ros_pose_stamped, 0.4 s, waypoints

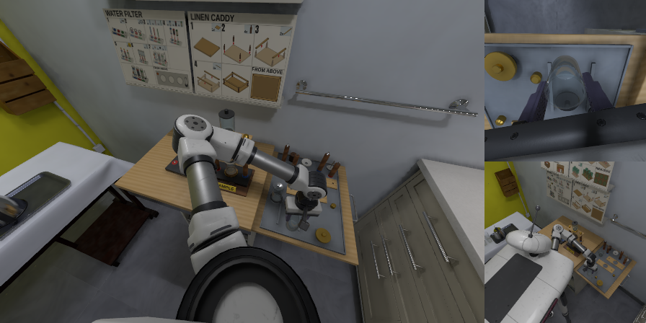R 530 -183 63, -1 0 -100, 1 100 0, 51. Base. Head 4 47. Camera 250 5 674, 68 5 -73, 7 -100 0
pose: {position: {x: 0.5305, y: -0.1829, z: 0.0628}, orientation: {x: -0.005, y: -1.000, z: 0.002, w: 0.003}}
gripper: {position: 0.0508}
base: {forward: 0.0000, left: 0.0000, turn_left: 0.000}
head: {pan: 0.071, tilt: 0.820}

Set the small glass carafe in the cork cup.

pose: {position: {x: 0.5710, y: -0.0631, z: 0.1254}, orientation: {x: 0.128, y: -0.992, z: 0.004, w: 0.002}}
gripper: {position: 0.0470}
base: {forward: -0.0002, left: 0.0002, turn_left: 0.000}
head: {pan: 0.069, tilt: 0.819}
